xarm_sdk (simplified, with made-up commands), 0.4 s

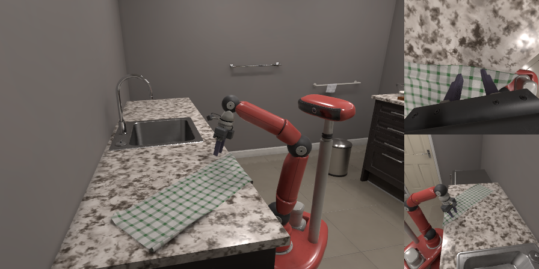R 219 -242 961, 14 -21 -97, -98 -18 -10, 41. Camera 1134 317 1415, -77 -54 -33, -57 82 -3
arm.set_servo_cartesian([218.5, -241.6, 961.0, -173.8, -13.1, -80.8])
arm.set_gripper_position(315)

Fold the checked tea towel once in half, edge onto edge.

arm.set_servo_cartesian([197.1, -228.1, 956.6, -174.5, -10.6, -85.5])
